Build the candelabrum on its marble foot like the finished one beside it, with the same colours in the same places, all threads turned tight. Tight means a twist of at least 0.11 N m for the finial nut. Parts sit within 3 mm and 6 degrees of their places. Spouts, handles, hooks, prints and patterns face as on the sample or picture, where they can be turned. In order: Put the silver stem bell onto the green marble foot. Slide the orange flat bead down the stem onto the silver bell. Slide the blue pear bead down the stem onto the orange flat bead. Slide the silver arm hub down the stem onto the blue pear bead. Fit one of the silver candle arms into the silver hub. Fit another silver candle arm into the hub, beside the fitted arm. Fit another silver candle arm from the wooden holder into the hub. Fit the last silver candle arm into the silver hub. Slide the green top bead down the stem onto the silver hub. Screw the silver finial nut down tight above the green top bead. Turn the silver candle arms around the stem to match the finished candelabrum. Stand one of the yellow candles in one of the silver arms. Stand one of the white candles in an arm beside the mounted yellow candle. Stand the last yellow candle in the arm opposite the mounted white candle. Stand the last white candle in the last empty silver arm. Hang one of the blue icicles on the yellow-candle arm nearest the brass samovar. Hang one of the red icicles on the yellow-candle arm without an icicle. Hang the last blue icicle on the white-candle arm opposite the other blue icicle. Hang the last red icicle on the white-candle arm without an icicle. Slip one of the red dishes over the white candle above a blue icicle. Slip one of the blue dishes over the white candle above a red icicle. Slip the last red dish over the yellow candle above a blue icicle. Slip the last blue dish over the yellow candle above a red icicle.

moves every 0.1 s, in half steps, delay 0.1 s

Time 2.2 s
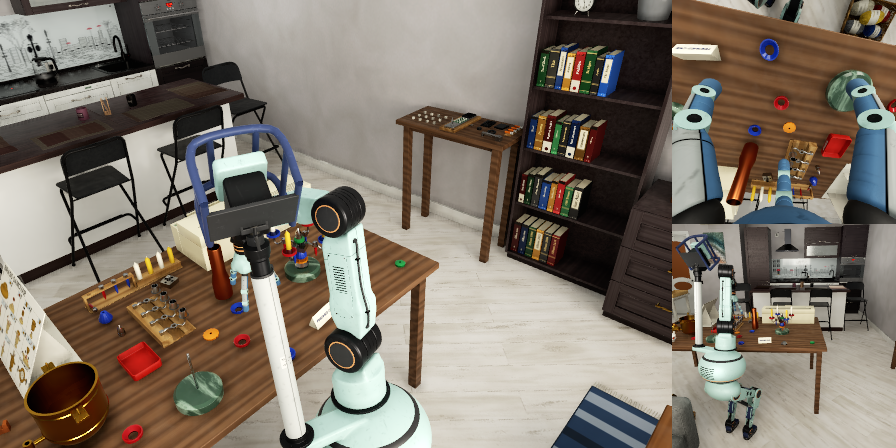C531 R424734545500600499410500457142t500418647i571541647m429541647e494645504

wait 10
R500502500
Re497492502
Re494482502
Re491474504
Re489470505
Re487468506
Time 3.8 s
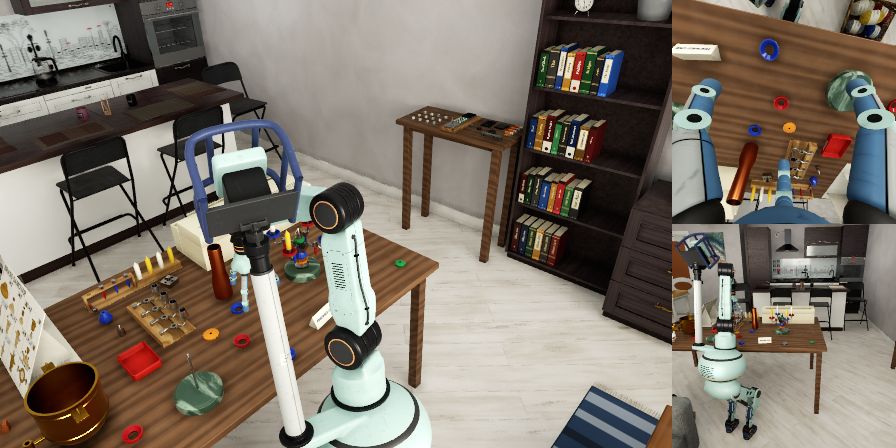C531 R424734545500600499410500457142t500418647i571541647m429541647e493641504

Re487466506
Re487468509
Re488468508
R500500500e490474506
Re492480505
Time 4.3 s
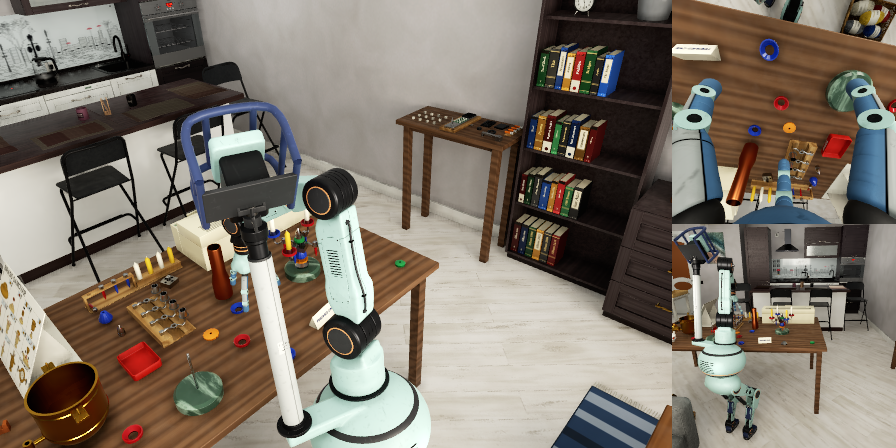C531 R424734545500600499410500457142t500418647i571541647m429541647e490633506

R500498500
hold
hold
hold
hold
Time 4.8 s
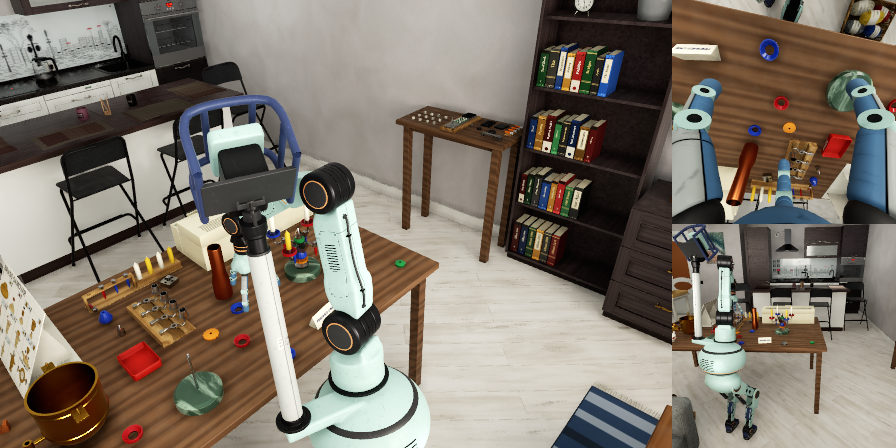C531 R424734545500600499410500457142t500418647i571541647m429541647e489630507

R502480506t500503500i497498500m503498500
R505460511t500512500i490494500m510494500
R506456513501500502500i490494500m510494500
R505464511t500510499i491495499m509495499
R502480506t500507499i491495499m509495499
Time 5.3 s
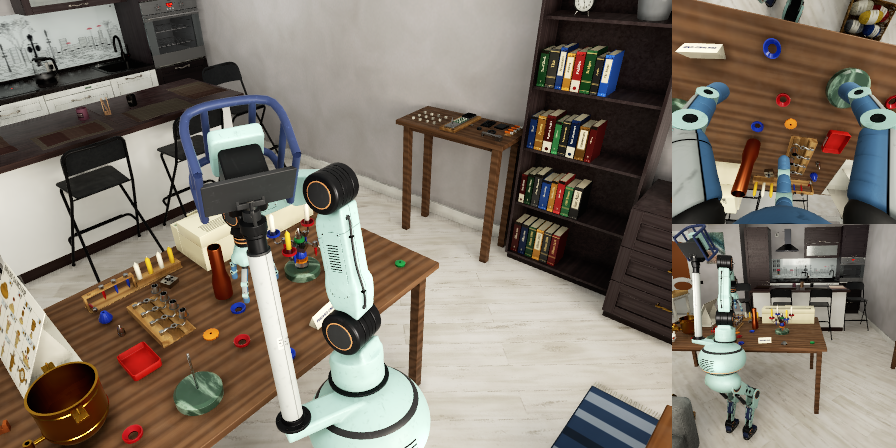C531 R425728547500600500410500457127t500428647i562536647m438536647e491630505

Rt500506500i490495500m510495500
Rt500505500i489494500m511494500
Rt500506500i489494500m511494500
Rt500507500i490494500m510494500
R500498500t500508500i490494499m510494499
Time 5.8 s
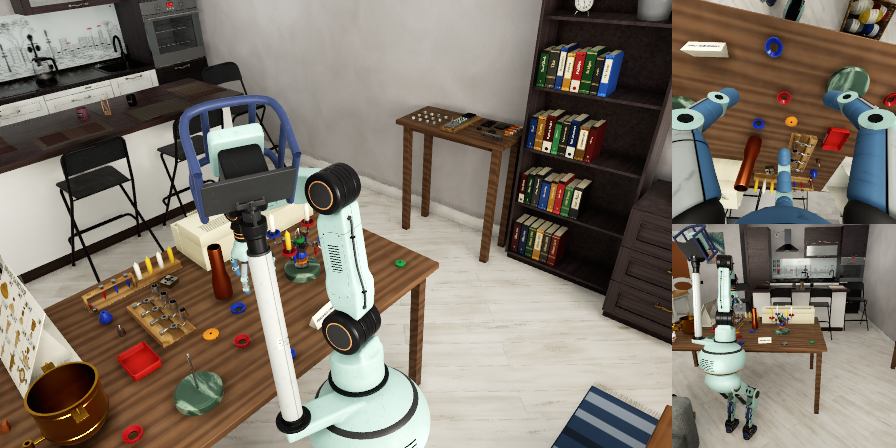C531 R425725548500600500410499457098t500438646i547528647m453528647e492629504

Rt500509500i490494495m510494495
R500500500t500509500i496497499m504497499
Rt500509500i496497496m504497496 B500500503
Rt500512495 B502499511
Rt500502500i495497498m505497498 B503498521
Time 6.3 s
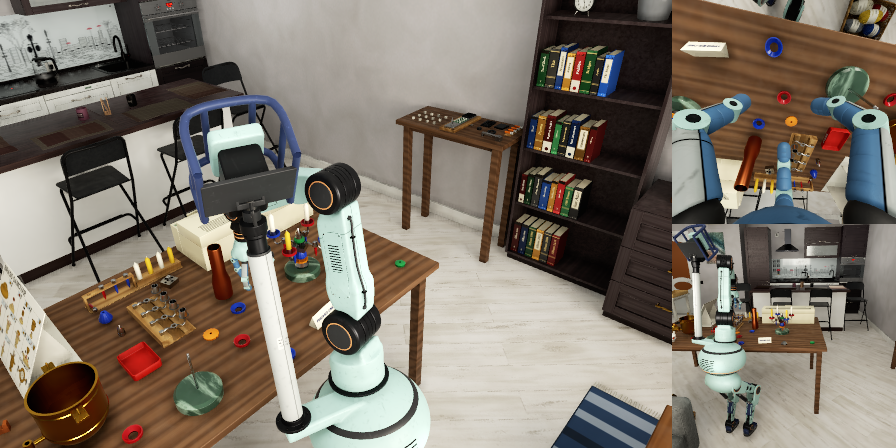C531 R425725548500600500410500457072t500451646i536521644m464521644e492629504

Rt500511499i486493494m514493494 B505497532
Rt500504499i497499499m503499499 B506497542
Rt500511496i493496497m507496497 B508496551
Rt500499496i508504502m492504502 B509496559
Rt500499500i501500500m499500500 B510495566
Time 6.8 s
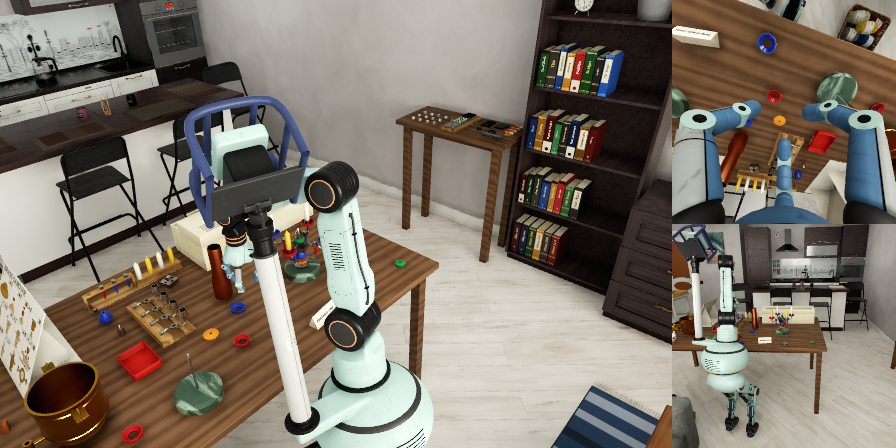C531 R418725540500600500417500444048t500465642i526515639m473515639e491629508

Rt500496499i507504502m493504502 B511495572
B512495576
B512495578
B512494579
B512494579
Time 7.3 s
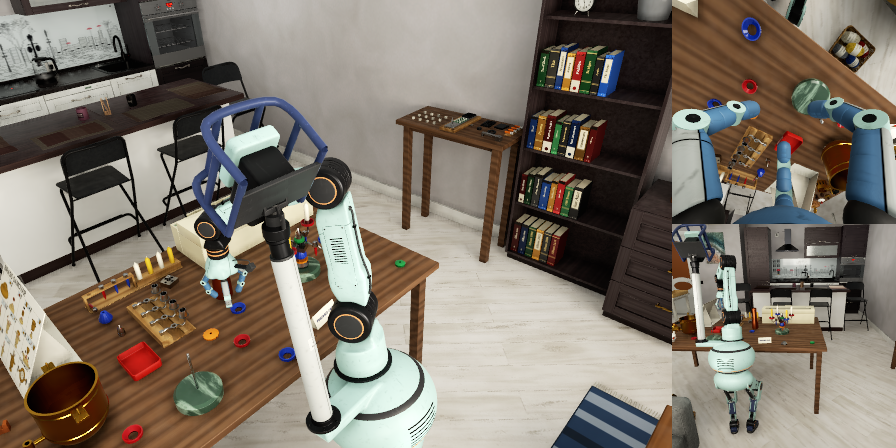C531 R409725526500600500434500425061t500462641i533519641m467519641e488629512

R500500500500500500500 B512494578
B511495575
B510495571
B509496563
B509496556
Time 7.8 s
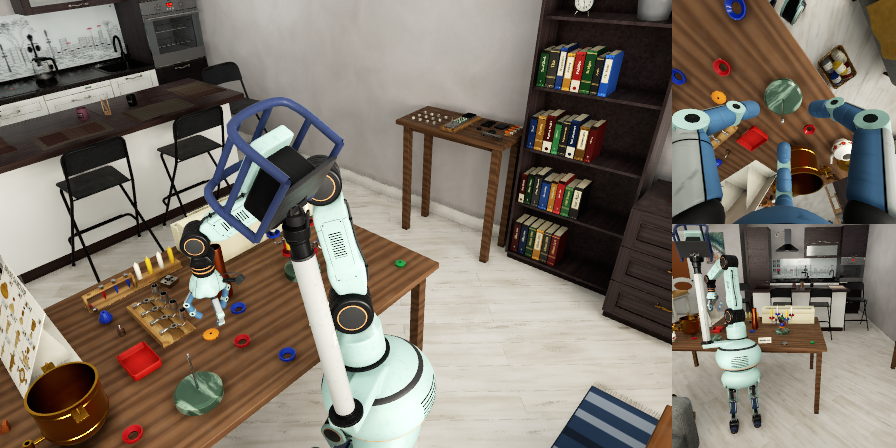C531 R405725507500600500458500409061t500461641i534519641m466519641e484629517

R500500500 B508496548
B506497538
B504498529
B502499519
B501499508
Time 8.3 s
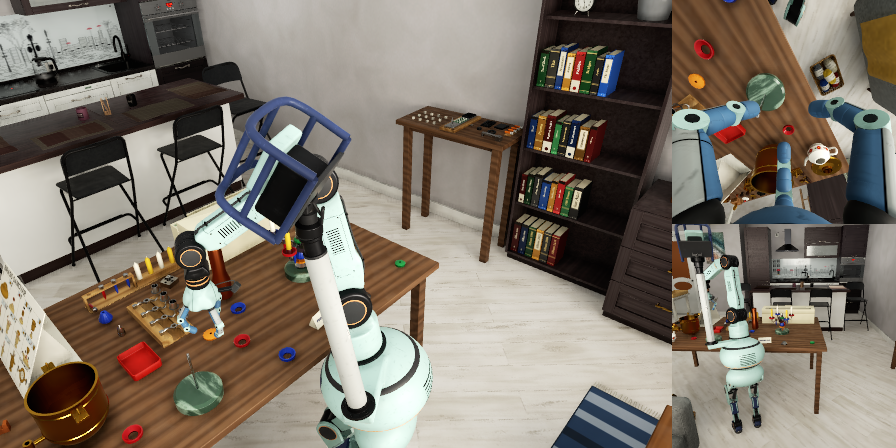C531 R404725496500600500474500403061t500461641i534519641m466519641e481629519

hold
hold
hold
hold
R502506522500504500500
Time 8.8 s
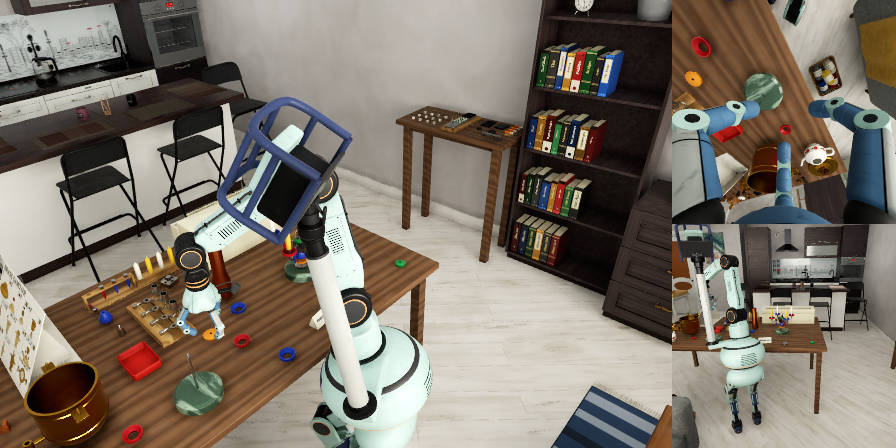C531 R404725495500600500475500403061t500461641i534519641m466519641e481629519

R505514549500506500500
R509520577500510500500
R515526597500514500500
R522530605502514499500
R527532604503514501500
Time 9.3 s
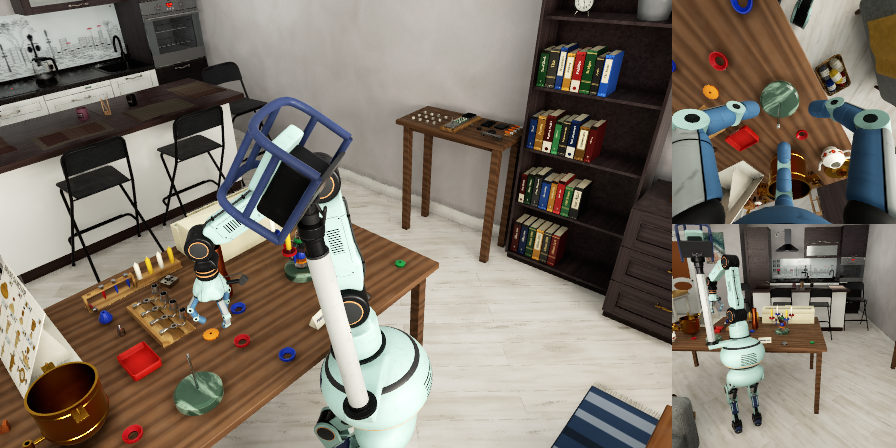C531 R407730513500600499467499406061t500461641i534519641m466519641e483629519

R533534603503514501500
R539532598502516499500
R547534598502516499500
R550536596503514501500
R557536592503514501500
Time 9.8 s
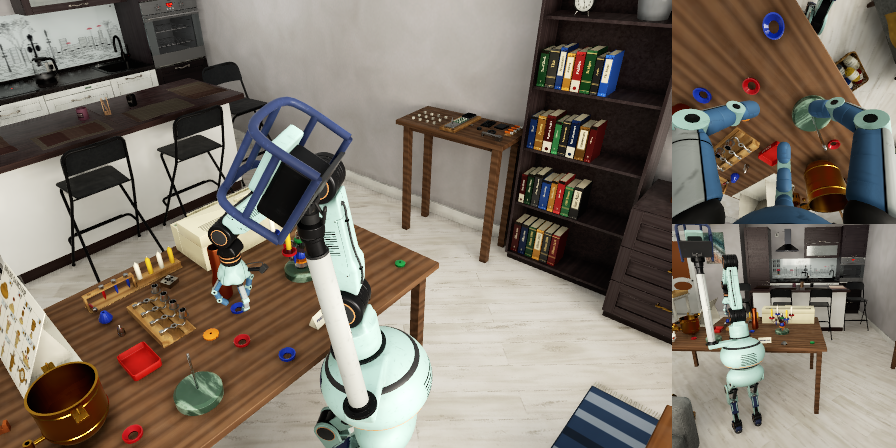C531 R416739540500600499454499411061t500461641i534519641m466519641e485629518

R563534588502516499500
R569536584503516498500
R572536579503514498500
R576536574502514499500
R580536570502514499500
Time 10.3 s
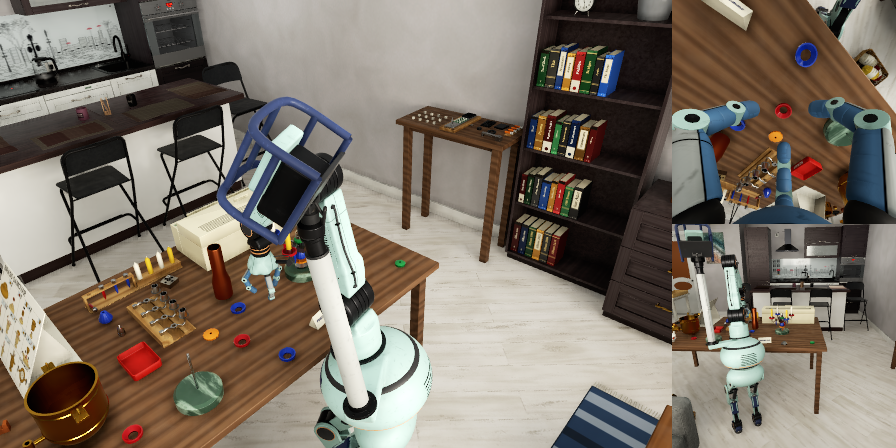C531 R434749563499600499442499418061t500461641i534519641m466519641e482629518

R585536566502516499500
R589536564503516498500
R591536560503514498500
R592536558501514497500
R592536558501514497500
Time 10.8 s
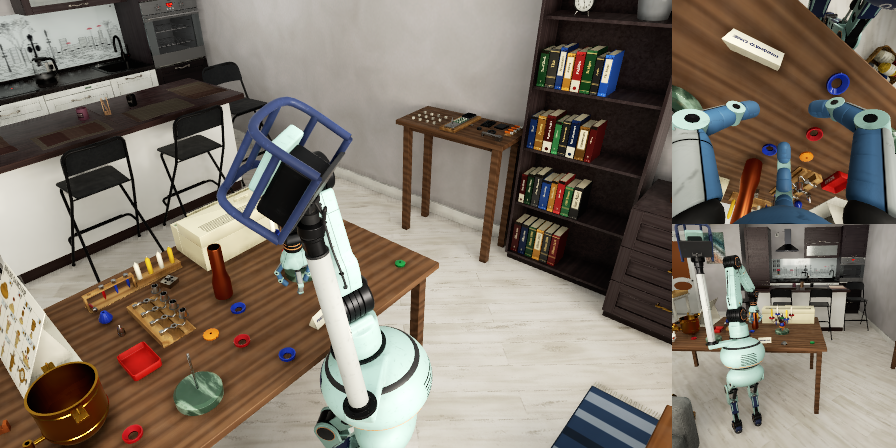C531 R456758580499600500432499427061t500461641i534519641m466519641e477631525

R592536558502514499500
R592536558502516499500
R592536558501516497500
R592536558501514497500
R592536558501514497500
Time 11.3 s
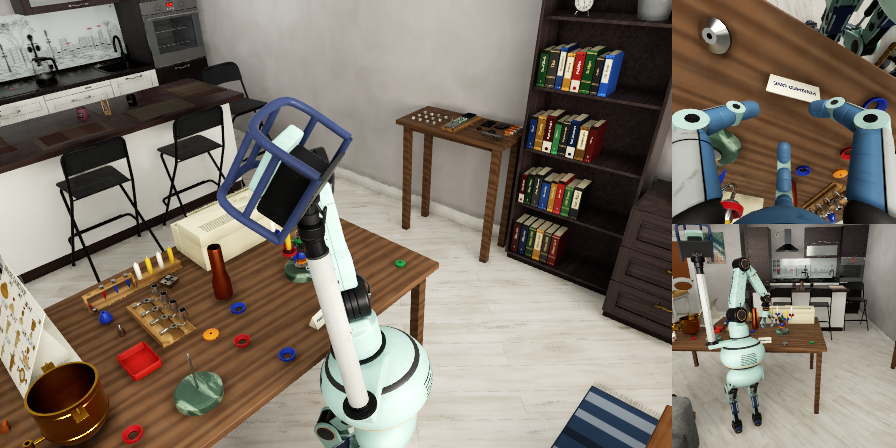C531 R483769597499600499421499439061t500461641i534519641m466519641e479636548

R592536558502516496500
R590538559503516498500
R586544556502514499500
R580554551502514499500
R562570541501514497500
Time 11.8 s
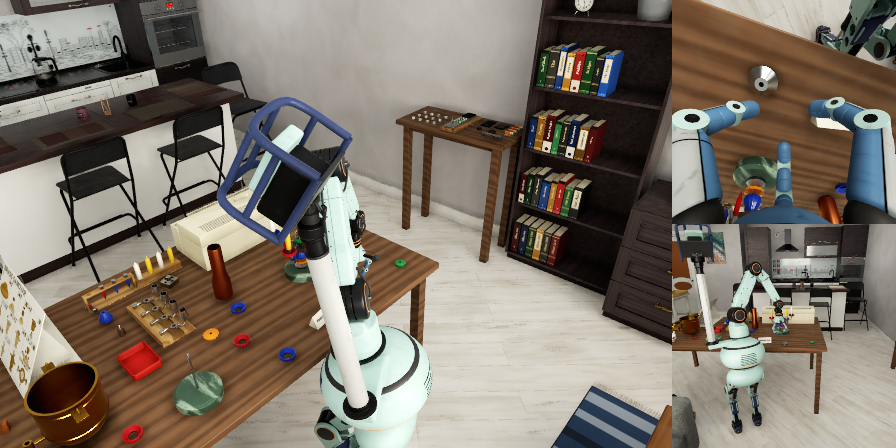C531 R504778611499600500414499449061t500461641i534519641m466519641e487643564

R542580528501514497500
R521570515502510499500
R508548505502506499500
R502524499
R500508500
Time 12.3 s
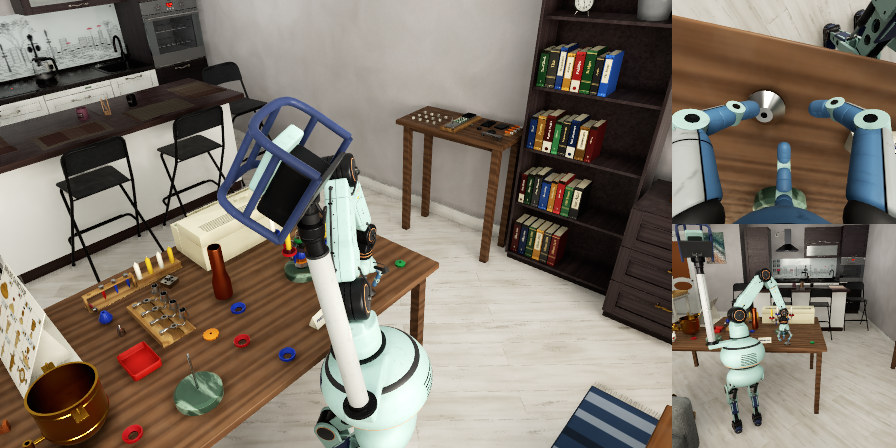C531 R512795617500600500410500457061t500461641i534519641m466519641e494655581

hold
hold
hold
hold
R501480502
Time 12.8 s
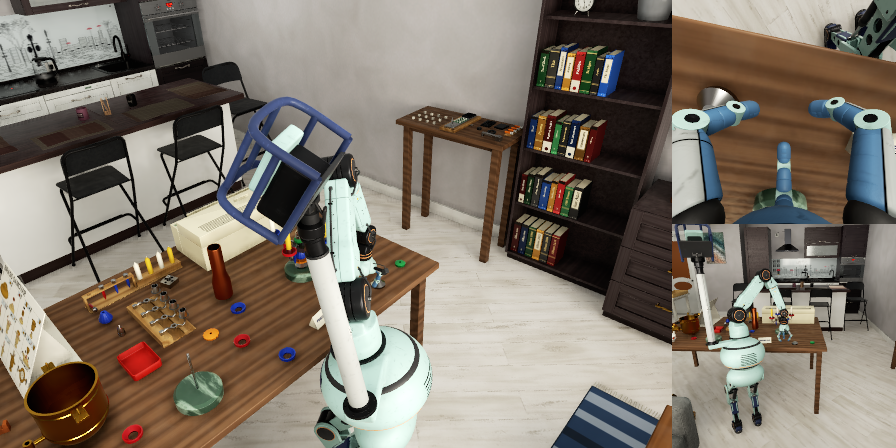C531 R512795617500600500410500457061t500461641i534519641m466519641e494655581

R505462508
R522464531
R539480553
R547508562
R545530559
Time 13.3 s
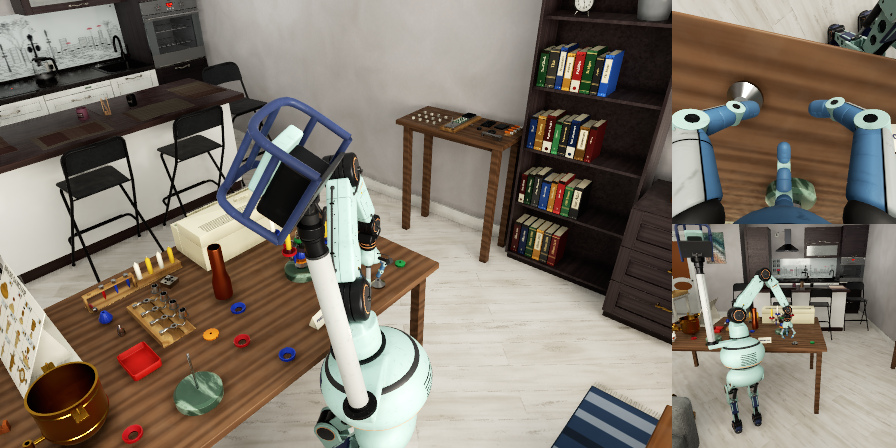C531 R517789625500600500410500457061t500461641i534519641m466519641e496654580

R534532545
R522520531
R511510514
hold
hold
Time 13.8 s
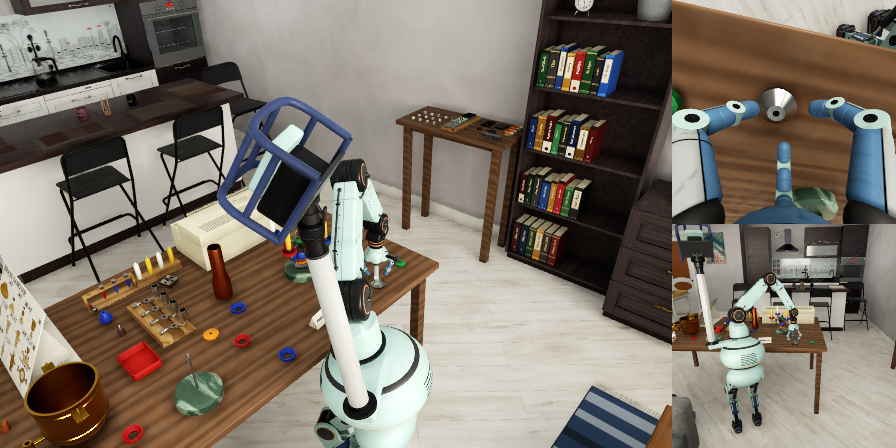C531 R524795634500600500410500457061t500461641i534519641m466519641e502662587

hold
R503510508502500496500
R506524513505500492500
R506536513503500493500
R504540507
